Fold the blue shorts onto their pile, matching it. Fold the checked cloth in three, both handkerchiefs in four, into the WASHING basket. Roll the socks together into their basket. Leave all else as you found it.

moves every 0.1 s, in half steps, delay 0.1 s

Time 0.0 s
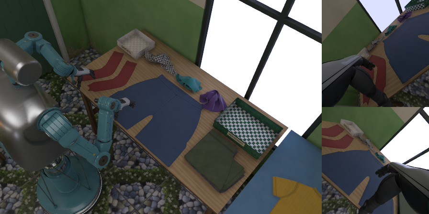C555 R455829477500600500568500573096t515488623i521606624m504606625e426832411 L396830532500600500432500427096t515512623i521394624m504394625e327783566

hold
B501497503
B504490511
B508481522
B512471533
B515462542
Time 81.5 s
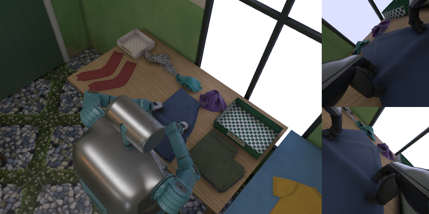C555 R537880473502600502570497571045t515517624i521577625m504577625e536821383 L502880508501600502429502429046t515483624i522422625m504423625e414810484

Rt501511499i500493499m500497500 Lt501489500i499505500m500503500
Rt502521496i500487498m500493499 Lt502479497i499512499m500506499
Rt502526494i499484497m500491498 Lt503469492i499519497m500510498
Rt502526492i499484496m500490497 Lt503468488i500521494m500512497
Rt501513496i500490497m500493498 Lt502481493i500514496m500509498
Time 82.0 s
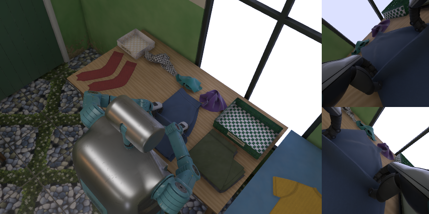C555 R537880473502600502570497571011t517540620i520563623m504569624e536821383 L502880508501600502429502429009t517458619i521436623m504431623e414810484

Rt500502501i500496500m500496500 Lt500496500i500506499m500505500
Rt500496502i500499500m500499501 Lt499503502i500503500m500502501
Rt500495502 Lt499504502i500502500m500501501
Rt499494502i500501500m500501501 Lt498506502i500500501m500500501
Rt499490503i500504501m500502501 Lt498511503i500497501m500498501
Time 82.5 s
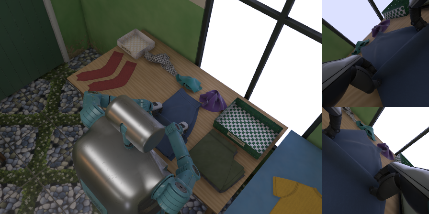C555 R537880473502600502570497571011t516538621i521562623m504566624e536821383 L502880508502600502429502429011t517461621i521436624m504434624e414810484

Rt499487503i501506502m500503502 Lt498514503i500495501m500497501
Rt499487503i501506502m500503502 Lt499513502i500494501m500497501
Rt499488502i501506501m500503501 Lt499511502i500494501m500497501
Rt499490502i500505501 Lt500509501m500497501
Rt500491501m500502500 Lt500508501i501496501
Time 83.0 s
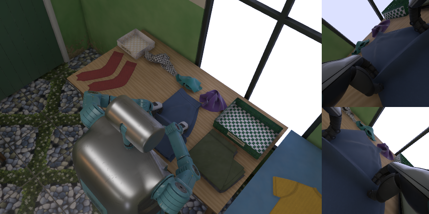C555 R537880473502600502570497571029t515526624i521570625m504569625e536821383 L502880508502600502429502429029t515475624i521431625m504431625e414810484

Rt500498500i500499500m500499500 Lt500502501i500500501m500501501
Rt500505499i500497499 Lt501493500i500503500m500501500
Rt501511498i500494498m500497499 Lt502484497i500509498m500504499
Rt501516497i500491498m500495499 Lt502477494i500513496m500507498
Rt502520494i499488497m500494498 Lt502480494i500512496m500507498
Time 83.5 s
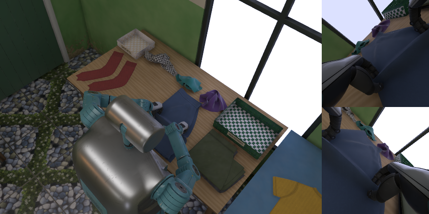C555 R537880473502600502570497571019t515532623i521565624m504567625e536821383 L501880508501600502429502429015t516465622i521437624m504434624e414810484

Rt503524491i499485496m500491497 Lt501488496
Rt502517494i499489497m500493498 Lt500494498i499506499
Rt502513495 Lt500493498i499507499m500504500
Rt501511496m500496500 Lt500490496i499509497m500505499
Rt502512495i500489496m500496499 Lt501485494i500512496m500507498
Ri500489497m500495499 Lt502482493i500514495m500508498
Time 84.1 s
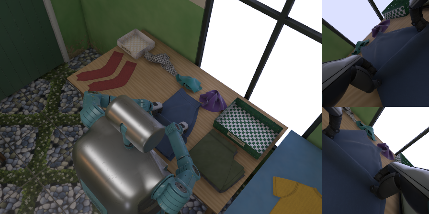C555 R537880473502600502570497571003t516542621i520560624m504560624e536821383 L502880508502600502429502429007t516460622i521440624m504438624e414810484

Rt502516493i500487495m501494498 Lt502479491i499515494m500508497
Rt503520491i499484494m501493497 Lt503473486i499520491m500510496
Rt503524488i499481492m501491496 Lt503472485i499521491m501510496
Rt504527486i499479491m500490496 Li499522491m501510496
Rt504527485i499478490m500489496 Lt502471485m501510496
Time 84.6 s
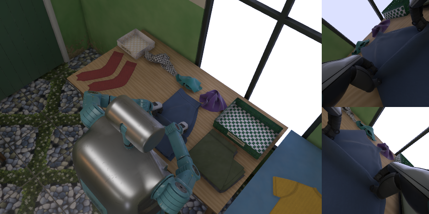C555 R537880473502600502570497571001t516543621i521559624m505559624e536821383 L501880508501600502430502429003t519459622i527442624m505441624e414810484

Rt504528485 Lt502470484m500511496
Rm500489495 L499506498498500501500t501469483i492520491
Rt503529484i492482492 Lt501468483m500512495
R499506498t503530483m500489495e505496502
Ri492482492e507494501 Li493521490
